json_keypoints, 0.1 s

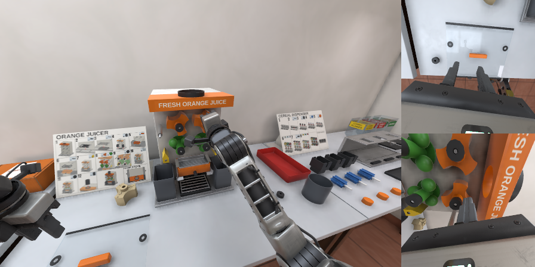R 600 -67 375, 98 18 0, -6 31 95, 0. L 353 341 193, 15 0 -99, 0 -100 0, 42. Base. Camera 132 -8 541, 90 -8 -42, -9 -100 0
{"right": {"points": [481.6, -88.0, 374.7, 600.3, -70.0, 365.6, 599.1, -63.9, 384.6]}, "left": {"points": [335.7, 341.3, 311.9, 353.5, 310.0, 193.3, 353.4, 371.6, 193.1]}, "base": [0.0, 0.0, 0.000]}

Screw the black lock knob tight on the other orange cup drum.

{"right": {"points": [482.2, -92.1, 368.0, 602.0, -80.5, 339.7, 598.6, -61.6, 396.5]}, "left": {"points": [335.4, 341.2, 311.9, 353.2, 309.9, 193.4, 353.1, 371.5, 193.1]}, "base": [0.1, 0.0, 0.000]}
